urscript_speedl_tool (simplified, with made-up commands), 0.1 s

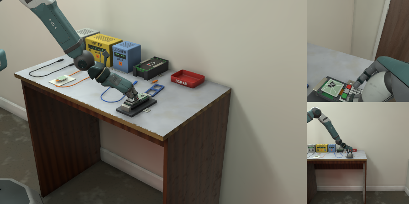R -83 679 1326, 34 83 44, 79 0 -61, 7, tips 16 32 124, 16 63 125, 6 45 63. Base. Camera 1538, 0 47 88, 100 0 0

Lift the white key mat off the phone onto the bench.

speedl(in_tool([0.023, 0.008, -0.025, 0.00, 0.00, 0.00]), a=5)
rq_move(255)
set_thumb([0.000, 0.000, 0.000])
set_index([0.000, 0.000, 0.000])
set_middle([0.000, 0.000, 0.000])
set_base([0.000, 0.000, 0.00])
